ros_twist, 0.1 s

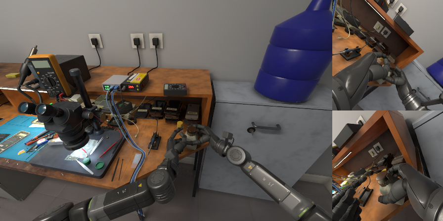R 655 17 65, 9 95 -31, 99 -5 12, 76, tips 15 2 124, 21 92 125, 4 94 125, -12 94 122, -28 98 106. L 580 14 108, 68 -72 -17, -73 -68 -4, 0, tips 32 -78 94, 29 -110 121, 5 -40 64, -10 -37 59, -22 -37 55. Camera 162 18 542, 80 18 -57, 19 -98 -3

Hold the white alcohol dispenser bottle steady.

right_twist: {linear: {x: 0.000, y: 0.000, z: 0.000}, angular: {x: 0.00, y: 0.00, z: 0.00}}
right_gripper: {position: 0.066}
right_thumb: {thumb_x: 0.000, thumb_y: 0.018, thumb_z: 0.000}
right_index: {index_x: 0.000, index_y: -0.019, index_z: 0.000}
right_middle: {middle_x: 0.000, middle_y: -0.016, middle_z: 0.000}
right_ring: {ring_x: 0.000, ring_y: -0.017, ring_z: 0.000}
right_little: {little_x: 0.010, little_y: -0.004, little_z: 0.002}
left_twist: {linear: {x: 0.008, y: -0.002, z: -0.008}, angular: {x: 0.00, y: 0.00, z: 0.00}}
left_gripper: {position: 0.000}
left_thumb: {thumb_x: 0.000, thumb_y: 0.000, thumb_z: 0.000}
left_index: {index_x: 0.000, index_y: 0.000, index_z: 0.000}
left_middle: {middle_x: 0.000, middle_y: 0.000, middle_z: 0.000}
left_ring: {ring_x: 0.000, ring_y: 0.000, ring_z: 0.000}
left_little: {little_x: 0.000, little_y: 0.000, little_z: 0.000}
